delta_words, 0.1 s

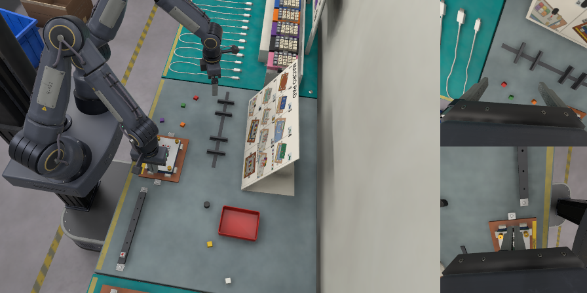R -206 1025 549, 0 100 -1, -99 0 16, 3. L -9 985 921, 0 100 0, 18 0 -98, 110. Base. Camera 1912, 2 85 53, 100 -2 0

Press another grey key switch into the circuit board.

R right 16 away 49 tipaway 0 close 3 L right 0 B500500500
